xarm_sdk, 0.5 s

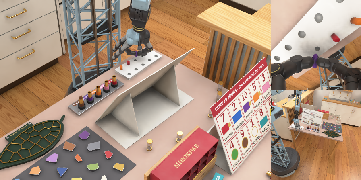R 393 -119 888, -15 8 -99, -67 -74 5, 5, tips 0 -17 158, 30 111 168, 0 11 160, -30 108 170. Base. Camera 1425 -1145 1982, -52 52 -68, 69 72 2
arm.set_servo_cartesian([392.8, -118.7, 887.7, 177.3, 9.6, -42.3])
arm.set_gripper_position(26)
arm.move_thumb(0.0, -16.8, 157.6)
arm.move_index(30.3, 110.7, 168.0)
arm.move_middle(0.0, 11.1, 159.7)
arm.move_ring(-30.3, 107.7, 170.0)
base.move(0.0, 0.0, 0.0)

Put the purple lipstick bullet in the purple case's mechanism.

arm.set_servo_cartesian([410.1, -194.2, 925.6, 177.7, -7.6, -21.2])
arm.set_gripper_position(0)
arm.move_thumb(0.0, -12.8, 155.6)
arm.move_index(30.3, 103.3, 173.1)
arm.move_middle(0.0, 5.2, 156.9)
arm.move_ring(-30.3, 96.9, 175.1)
base.move(-0.2, 0.0, 0.0)
